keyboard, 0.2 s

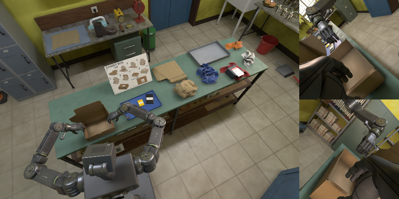R -323 1248 561, -25 96 -10, -89 -27 -37, 39, tips 12 14 105, 18 65 106, 3 65 106, -10 65 102, -23 67 92. L -579 1237 467, 0 100 0, -91 0 -41, 39, tips 13 -14 104, 18 -66 105, 4 -65 105, -10 -65 102, -23 -67 92. Base. Camera 2177, -1 85 53, 100 1 0

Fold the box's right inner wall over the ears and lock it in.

L> a18 r22 s29 q8 z8 thumb 0 1 0 index 0 -3 0 middle 0 -3 0 ring 0 -2 0 little 0 -2 0
